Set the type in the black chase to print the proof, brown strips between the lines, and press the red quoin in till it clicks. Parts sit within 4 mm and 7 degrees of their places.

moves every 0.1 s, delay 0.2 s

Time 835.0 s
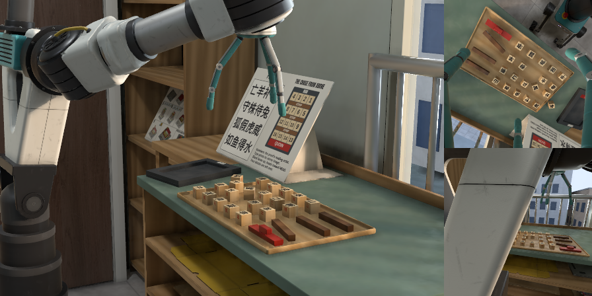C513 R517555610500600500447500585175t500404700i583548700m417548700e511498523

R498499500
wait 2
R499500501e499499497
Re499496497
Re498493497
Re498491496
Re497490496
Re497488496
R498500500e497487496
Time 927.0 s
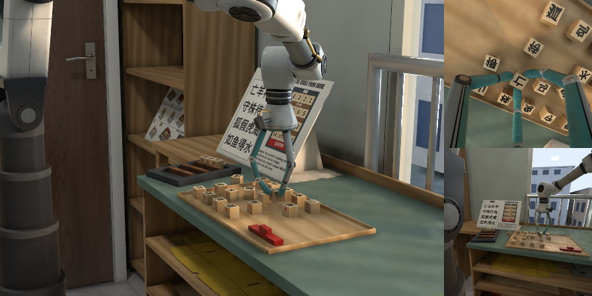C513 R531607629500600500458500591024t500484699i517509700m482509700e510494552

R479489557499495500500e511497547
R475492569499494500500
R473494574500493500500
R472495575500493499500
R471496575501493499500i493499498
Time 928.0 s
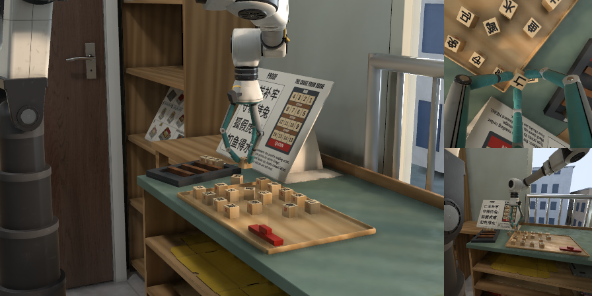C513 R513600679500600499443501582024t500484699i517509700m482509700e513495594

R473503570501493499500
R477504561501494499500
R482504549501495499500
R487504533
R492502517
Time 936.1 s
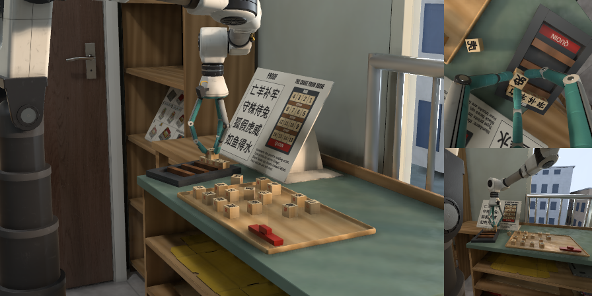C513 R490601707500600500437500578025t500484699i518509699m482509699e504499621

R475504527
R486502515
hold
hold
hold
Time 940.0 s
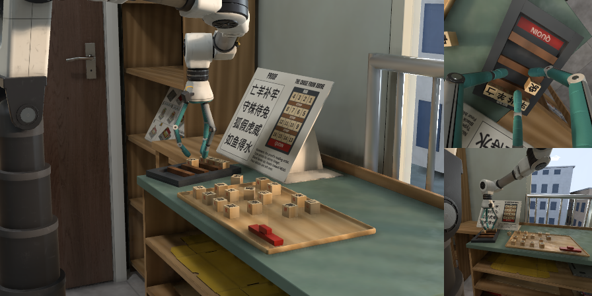C513 R483604709500600501438499578042t500473699i524514700m476513700e500501628

R528497424499507500500
R528498424499507500500e519487428
R528499424499507500500
R528500424499506500500
R528500424499507500500
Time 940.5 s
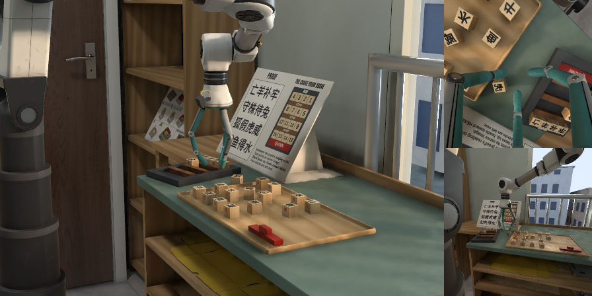C513 R496603677500600501445499584042t500473699i524514700m476513700e512496599

R529501424499507500500
R528502424499507500500e494493427
R527503426499506500500
R526503430499506500500
R523504438499505500500
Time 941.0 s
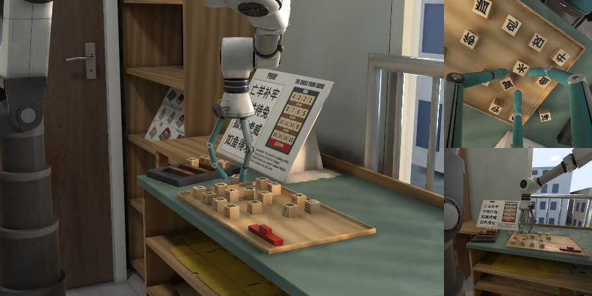C513 R509604645500600501454499589042t500473699i524514700m476513700e513493567

R518505450499505500500
R512504466
R506502482
hold
hold
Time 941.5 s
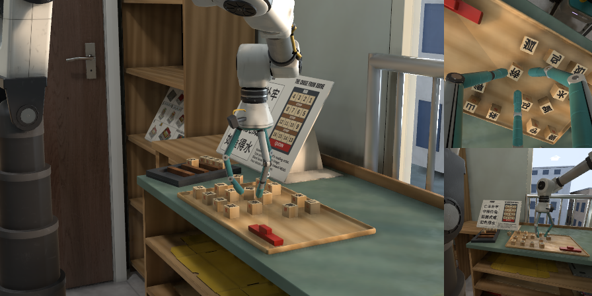C513 R517606623500600500460500592042t500473699i524513700m476513700e508492545

hold
hold
R498508501
R498516501500501500500t500502500i497499500m503499500
R498519500t500504500i495498500m505498500
R499514500t500504500i495497500m505497500e501505504
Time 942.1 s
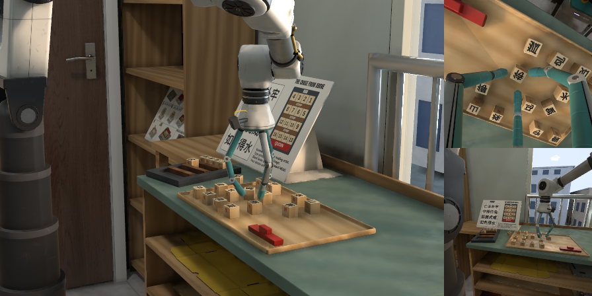C513 R518607622500600500460500592042t500473699i524513700m476513700e508492544

R499507500t500504500i496497500m505497500
Rt500504500i496497500m505497500
Rt500504500i495497500m505497500
Rt500504500i499500499m501500499
Rt500504500i500501499
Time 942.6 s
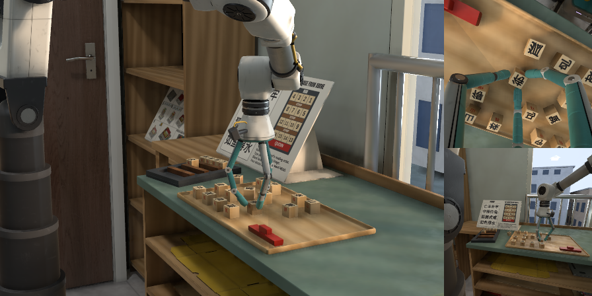C513 R518613622500600500461500592029t500479699i519510700m482510700e508494546

Rt500505500
Rt500502499i493496498m508496498
Ri493496499
R498496501t500500499
R499489501i494499499m505498499
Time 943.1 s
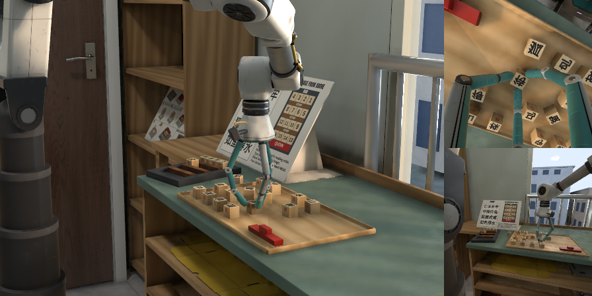C513 R518613622500600500461500592025t500485699i519510699m482510699e508494546

R499480501
R499471500
R496471507499499500500
R491477520499498500500i494498499
R485485538499497500500m506499499
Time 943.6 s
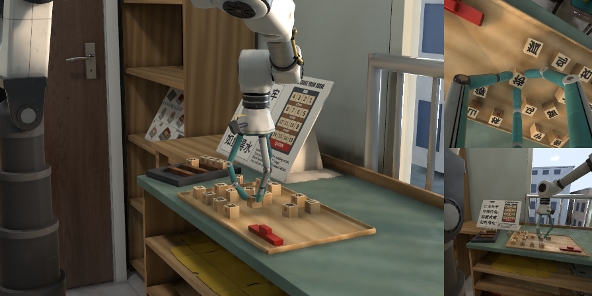C513 R518608622500600500461500592025t500483699i518509700m483508700e508492545

R479490555500495500500e514500546
R475493566500494500500e515501558
R472494571500494500500i495498498e513502566
R472496572500494500500e509505569
R472496572500494500500m506498498e505506568
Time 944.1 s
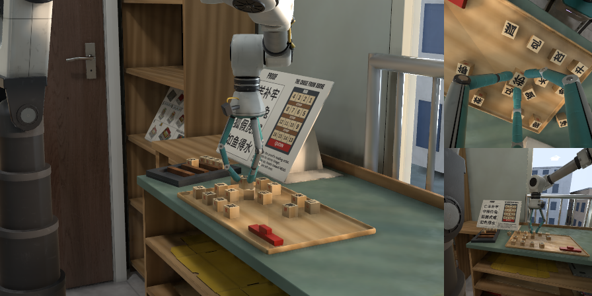C513 R512601638500600500456500590024t500483699i518509700m483508700e512490558

R472497572501493499500e501506567
R471498572501493499500
R472499572501494499500
R472499573500494500500
R472500573500494500500
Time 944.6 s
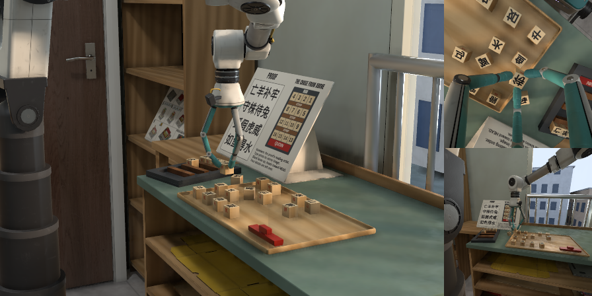C513 R501600668500600499448501585024t500483699i518508700m483508700e514492588

R471501573501493500500
R472502570501494499500
R473503567501494499500m505498499
R477504558501495499500
R481505547501496499500
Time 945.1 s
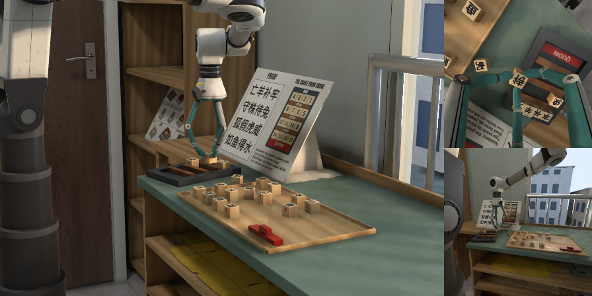C513 R490601698500600499441501580024t500483699i518508700m483508700e506497617

R487504531501497499500
R492503517
hold
hold
hold
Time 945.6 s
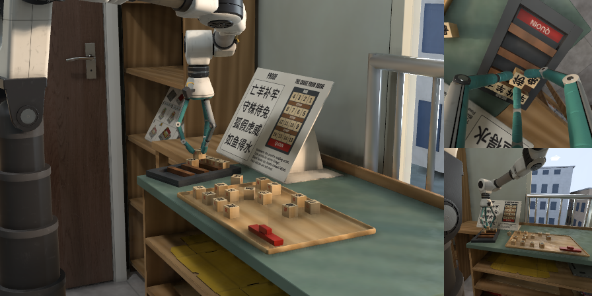C513 R483603716501600499436501577024t500483699i518508700m483508700e497502633

hold
R499508499502499502500m506498498
R500518499504499503500
R500523498504499503500
R499520499
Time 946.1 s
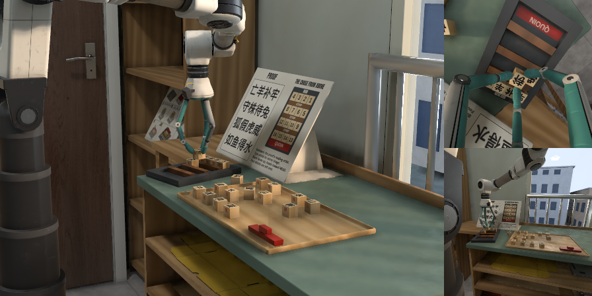C513 R483604717501600500436500577024t500483699i518508700m483508700e497502633

R497513502
R495508503i496498499m504498499
R496504503t500501500i499499500m501499500
Rt500499500i501500500m499500500
Rt500498500i501501500m499501500
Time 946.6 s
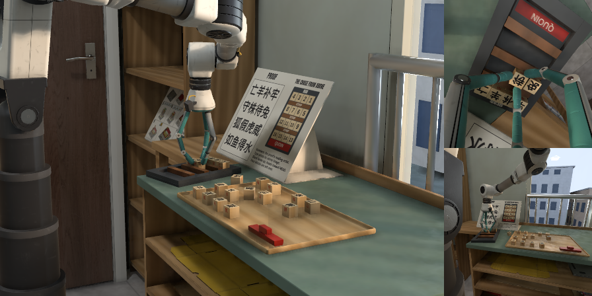C513 R482611717498600504435496576024t500483699i518508700m483508700e497507632

R499500500t500498500i502502500m498502500
Rt500497500i502502500m498502500
Rt500497500i502502500m497502500
Rt500497501i501501500m498502500
Rt500497501i500501500m499502500
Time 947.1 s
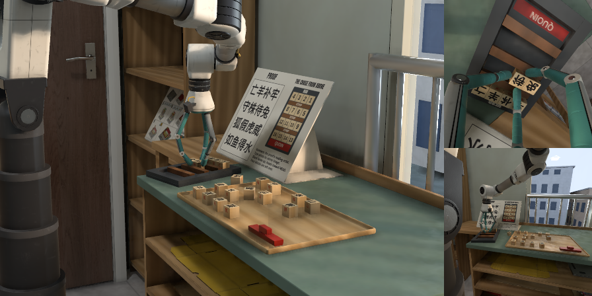C513 R482612717498600504435496576031t500480699i521510700m480510700e496508632

Ri499501500
Rt500499500m501501500
R499493500
R499482500e503487500
R503476495500501500500t500496500i503502500m497502500
R511478484
R522486469499503500500
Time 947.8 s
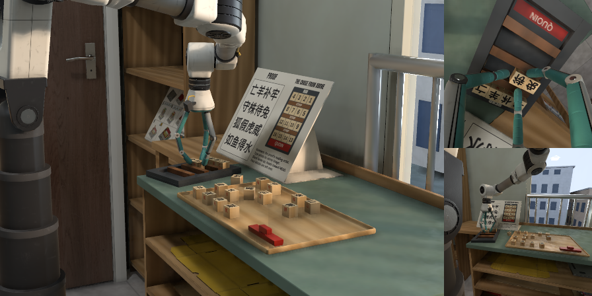C513 R482610717498600504435496576035t500477700i521512700m479512700e497506632

R534491454499504500500
R542493444499505500500
R545494439499505500500
R546496438499505500500
R545498438498505499500
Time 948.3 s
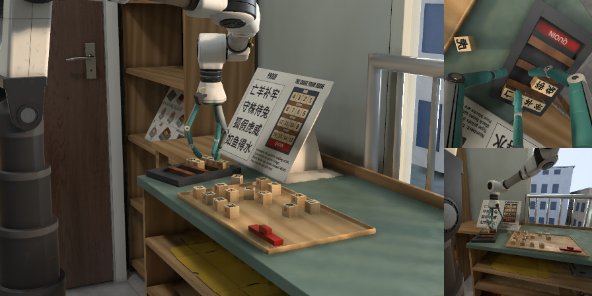C513 R492604704498600503438496579042t500473700i524513700m476514700e505500618

R546498438498505499500
R545498438498505499500
R546499438499505500500
R545500438499505500500e505494448
R546501438499505500500
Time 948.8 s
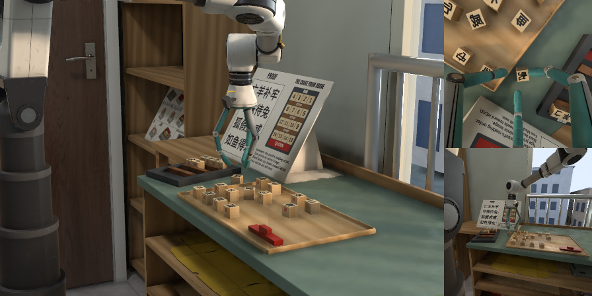C513 R512603678499600502444498583042t500473700i524513700m476514700e513497594

R546502438498505500500
R544503439498505499500
R542504442498505499500
R536504450499504499500
R529505460499503500500
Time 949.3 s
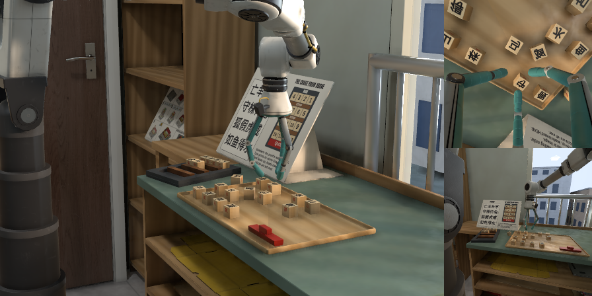C513 R532604652499600501450499587042t500473700i524513700m476514700e514495572

R520504473
R510502486
hold
hold
hold
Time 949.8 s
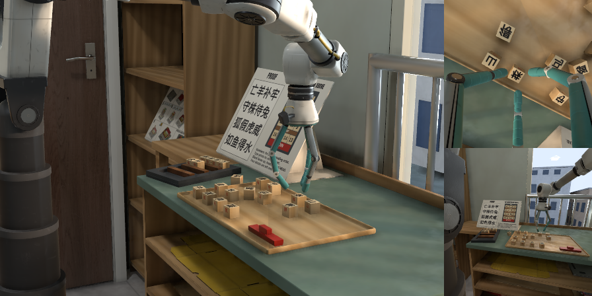C513 R544607636499600500454500589042t500473700i524513700m476514700e512496562

hold
hold
hold
R498498501
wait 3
R499507500
R499515500t500503500i497498500m503498500
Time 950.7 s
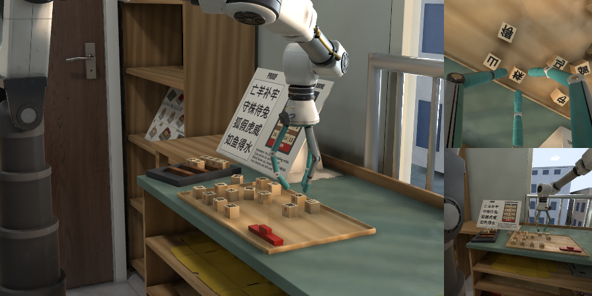C513 R544607636500600500454500589042t500473700i524513700m476514700e512496562

R499518500t500506500i495497500m505497500
R499515500i495497500
R499507500500501499500t500506500i495497500m505497500
R498503500t500506500i495497500m505497500
Rt500505500i495497500m505497500
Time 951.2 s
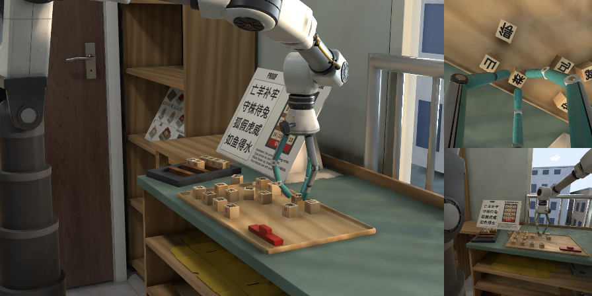C513 R544612636499600499454500589031t500478700i519511700m481511700e512499563

Rt500506499i499500499m501500499
Rt500504498i493497497m507497497
hold
Rt500500499i492497498m508496498
Ri494499499m506498499
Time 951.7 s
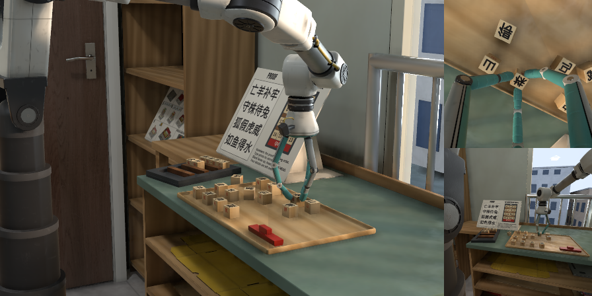C513 R544613636500600500455500589024t500485699i518509699m482510700e512499563

R499495500
R499488500t500501500m507499498
R499479500i493499498
R499471501m507499498
R494471507500499500500
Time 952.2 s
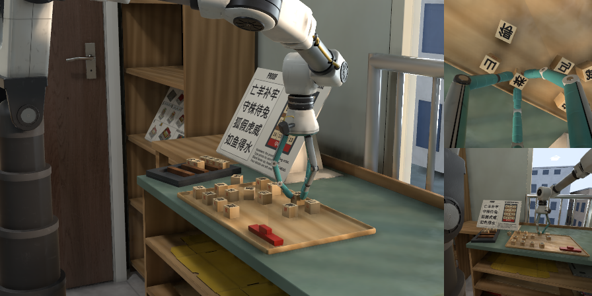C513 R544611636500600500455500589024t500484699i518509700m482509700e512499563

R485476518500498500500e503488508
R473484533500497500500
R462489550500496500500
R454492560500495500500
R450494566500494500500
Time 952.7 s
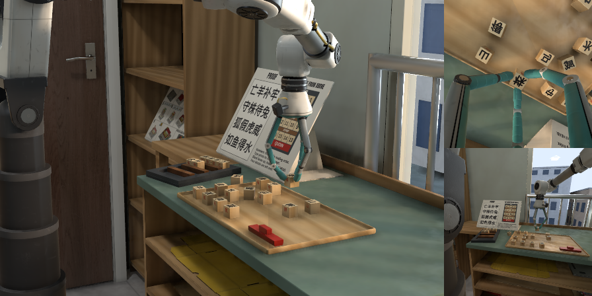C513 R539602642500600500452500588024t500484699i517509700m482509700e513494564

R449495567500494500500
R448497566500494500500e498504556
R448498566500494500500t500500501e495503559
R448499566501494500500
R448500566501495500500
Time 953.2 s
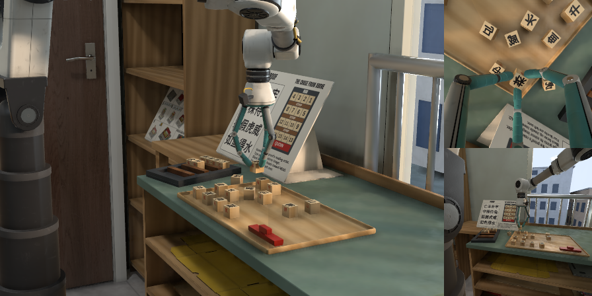C513 R519600669500600500445500584024t500484699i517509700m482509700e514495584

R448500566501495500500t500502499i494498499m506498499
R450501564501495500500
R452503561501494500500
R458504553501495500500i494498498
R466505543501496499500
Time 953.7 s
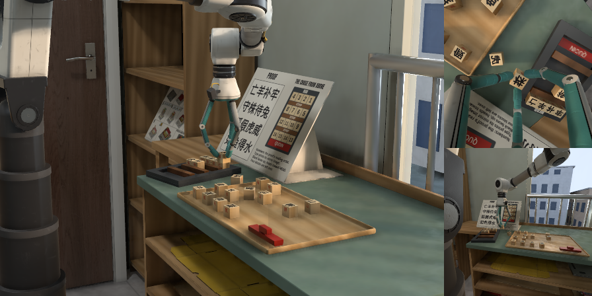C513 R498601697500600500439500579024t500484699i518509700m482509700e509497611

R476504529m506498498
R487503516
hold
hold
hold
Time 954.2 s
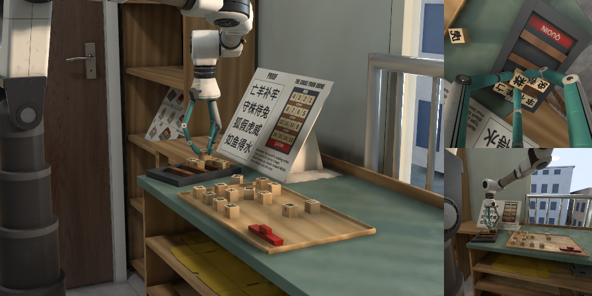C513 R487603711500600501436500577024t500484699i517508700m482509700e501501627

hold
Rm507498498
hold
Rt500501500i493499498
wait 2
R499509500499499501500
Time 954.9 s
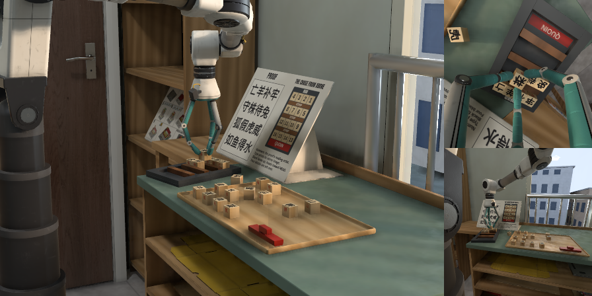C513 R487603711500600501436499577024t500484699i517509700m482509700e500501627

R498519500
R498523500
R498520500
R497513501
R496508503i495499499m505499499
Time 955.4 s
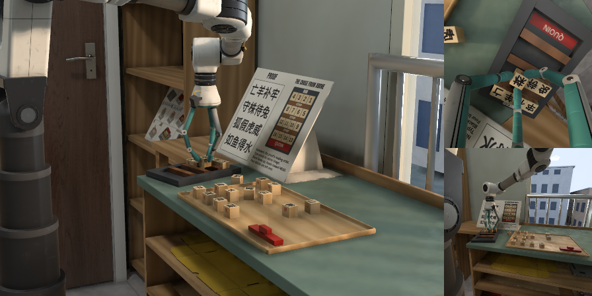C513 R487609711499600500435499576024t500484699i517509699m482509700e499504628

Rt500501500i498500500m502500500
R497502502t500499500i501500500m499500500
Rt500498500i501501500m499501500
Rt500497500i502501500m498501500
Rt500497500i502502500
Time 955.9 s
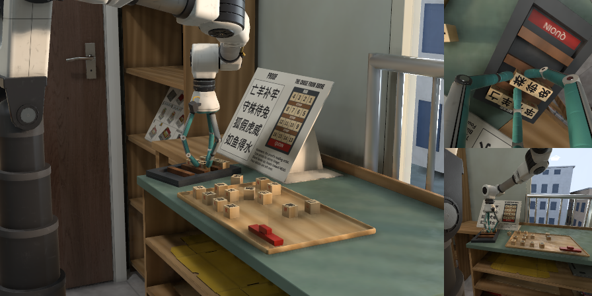C513 R486612712499600500435499576026t500484699i519509700m481509700e498506629

Rt500496500i503502500m497502500
Rt500495500i501501500m498501500
hold
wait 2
R499487500
R500477499t500498500i502502499m498502499
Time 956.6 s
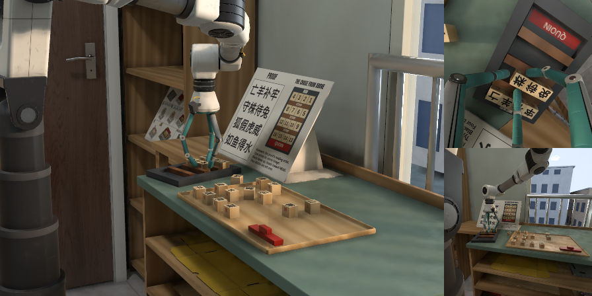C513 R486612712499600500435499576035t500476699i521511700m478511700e498506629

R507475491500501500500t500497500
R516481480500503500500t500497500i503503500
R528488466500505500500m499501500e520487468
R537492456500507500500
R543494450499508500500
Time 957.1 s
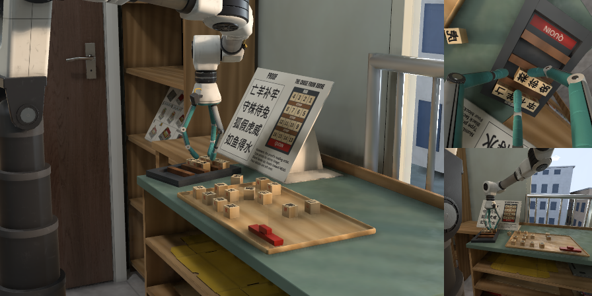C513 R489605710500600501436499577040t500474699i523513699m477513699e501502626

R544496448499509500500
R545498448499509500500
R545499448499508500500
R545500447499508500500
R544502448499508500500
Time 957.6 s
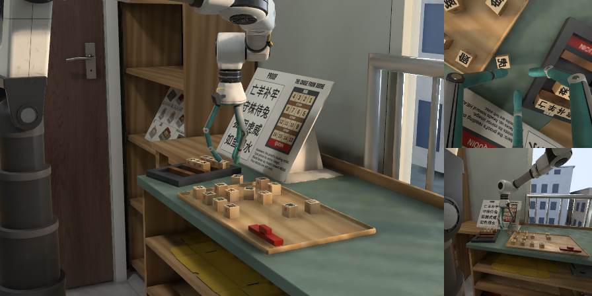C513 R506603690500600500445500584042t500473699i524514700m476513699e510498606

R542503450500508500500
R539505454500508500500
R532506461500506499500
R524506470499505499500
R514504482
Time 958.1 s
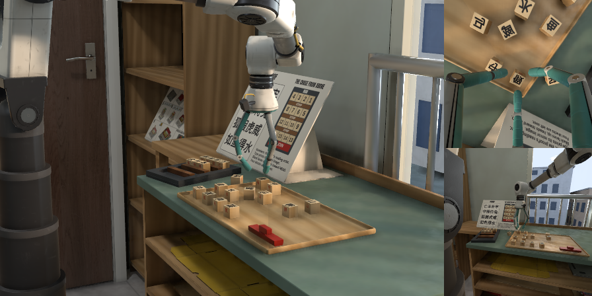C513 R525605669499600500455500589042t500473699i524514700m476513699e513498587

hold
R501500498
hold
R498499500500500500500
hold
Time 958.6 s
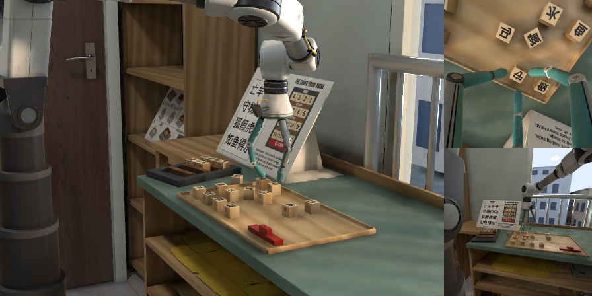C513 R532607661500600500459500591042t500473699i524514700m476513699e514498581

R499503500
R499512501
R499517501t500505500i495497500m504498500
R498516501
R499510500t500505500m504498500
R498505500t500505500i495497500m504498500
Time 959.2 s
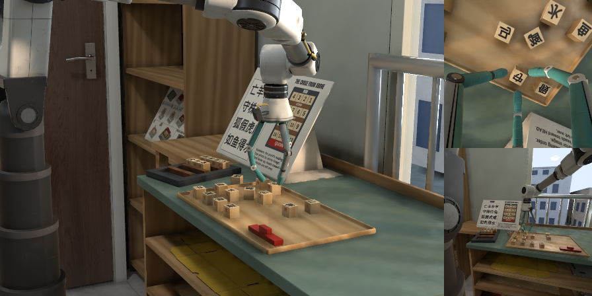C513 R531610661500600500459500591040t500474699i523513700m477513699e513500582

Rt500505500i495497500m504498500
Rt500505500m504498500
Rt500505500i500500499m500501500
R499499500t500502499i496498498m503499499
Rt500502499i493497498m506497498
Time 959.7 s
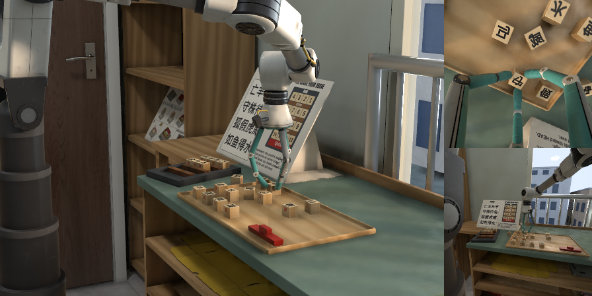C513 R531613661500600500459500591027t500482700i518509700m481510700e513502582

Rt500501499i492496498m508496498
R499498500i493498499
R499492500m506498499e501494499
R499484500i493499499
R499475501
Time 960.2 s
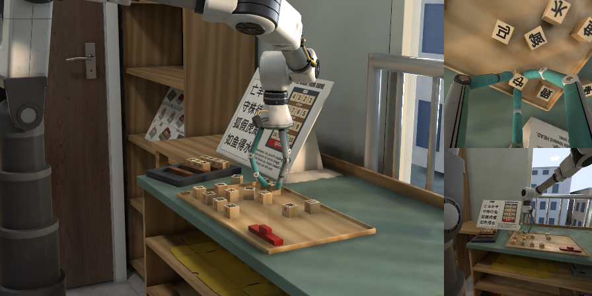C513 R531613661500600500459500591024t500484699i517508699m482509699e513502582

R497470502
R490472511500498500500m507499498
R479479521500496500500
R467486537500493500500
R457490547500492500500i493499498
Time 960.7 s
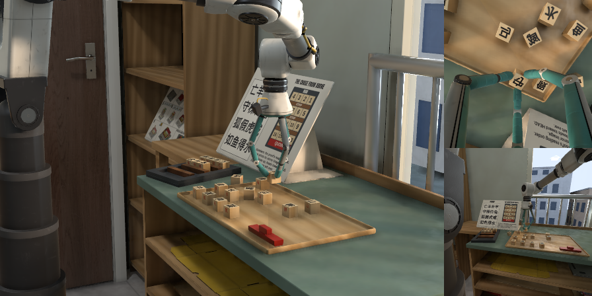C513 R531604661500600500459500591024t500484699i517509700m481510700e514496581

R451493554500491500500
R449495557500490500500
R449498557500489500500
R449500557500489500500e485504555
R451502554500490499500t500501500
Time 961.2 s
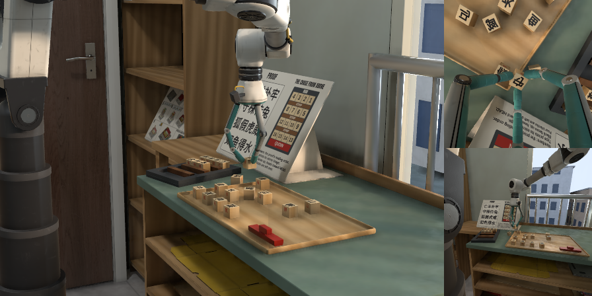C513 R515600680500600500448500586024t500484699i517509700m482510700e512496597

R454503550501491499500
R462504541501493499500
R471506531501494500500
R482504519
hold
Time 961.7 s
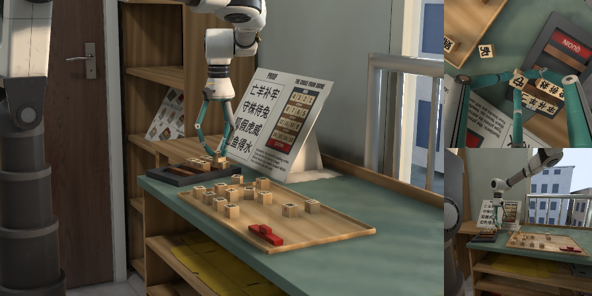C513 R495602702500600500437500578024t500484699i517509700m482510700e505498619

hold
hold
hold
R499506500500500501500
R499513500500499502500
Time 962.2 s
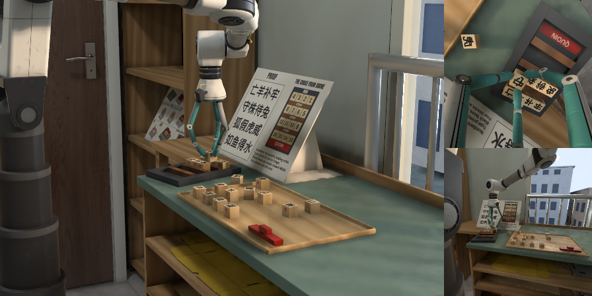C513 R491603706500600500434500576024t500484699i517509700m482510700e503500623

R498516501
R497514502
R497511502
R497509502
R498508501500500500500
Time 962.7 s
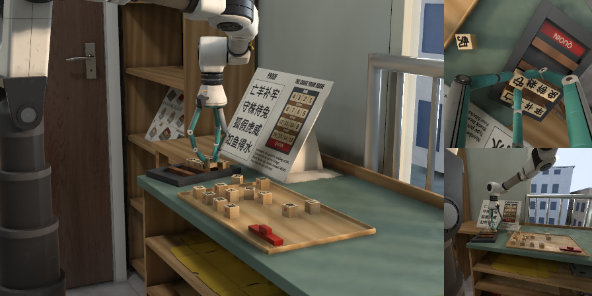C513 R491607707498600500434499575024t500484699i517509700m482510700e502503623

R499507501i495499499m505499499
R499506500t500501500i498500500m502500500
Rt500499500i501500500m499500500
Rt500498500i501501500m499501500
Rt500497500i502501500m498501500
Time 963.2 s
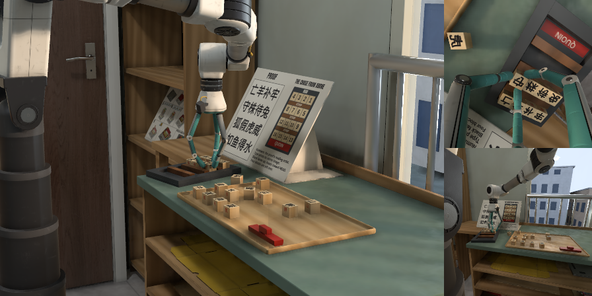C513 R491611707498600500434498575025t500484699i517509700m481510700e501505624

Rt500497500i502502500m498502500
Rt500496500i503502500m497502500
Rt500496500i502502499m499501499
Rm501500499
Rt500498500
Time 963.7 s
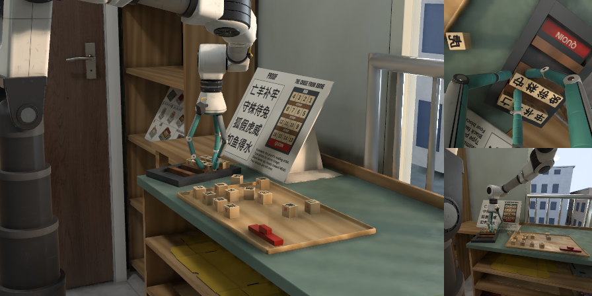C513 R491612707498600500434499575032t500480699i520511700m478512700e501506624

Rm501500500
R499493500
R499482500
R500476497500493500500t500498500i501501500m499501500
R503479490500481500500
R507486481500463500500
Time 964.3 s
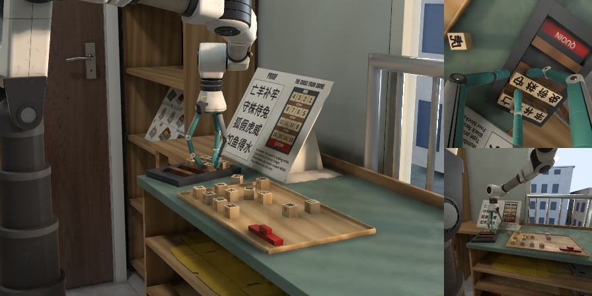C513 R491610707498600500434498575035t500476699i521512699m479512699e501505624

R511492472500447500500
R514494466500435500500
R516495463500429500500
R516496462499427500500
R515497462499426500500e512490467
